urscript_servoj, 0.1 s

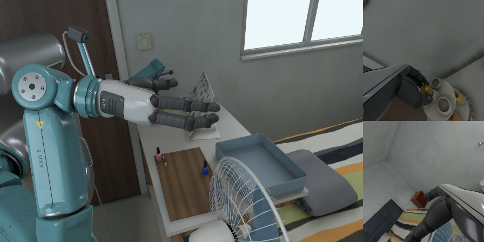R joints 85 39 -14 121 31 -108 116, 521 -299 641, 86 48 -18, 48 -87 -6, 96, tips 15 -12 123, 21 106 124, 4 106 125. L joints 45 55 13 53 -7 -98 69, 350 779 197, -2 3 -100, 47 -88 -3, 21, tips 15 -30 124, 24 -66 125, 6 -66 125. Torso joints 318. Base. Camera 506 -664 805, 0 87 -50, 100 -3 -5
servoj([1.4857, 0.6785, -0.2481, 2.1054, 0.5444, -1.8874, 2.0225]) # right
rq_move(0) # right
set_thumb([0.015, -0.012, 0.123]) # right
set_index([0.021, 0.106, 0.124]) # right
set_middle([0.004, 0.106, 0.125]) # right
servoj([0.7872, 0.9599, 0.2264, 0.9177, -0.1299, -1.7082, 1.2100]) # left
rq_move(199) # left
set_thumb([0.015, -0.030, 0.124]) # left
set_index([0.024, -0.066, 0.125]) # left
set_middle([0.006, -0.066, 0.125]) # left
set_torso([0.318])
set_base([0.000, 0.000, 0.0000])

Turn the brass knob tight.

servoj([0.4703, 0.9675, 0.4749, 1.1861, 0.0673, -1.5813, 0.8687]) # left
rq_move(239) # left
set_thumb([0.016, -0.038, 0.121]) # left
set_index([0.023, -0.060, 0.124]) # left
set_middle([0.006, -0.061, 0.123]) # left
set_base([0.000, 0.000, -0.0003])
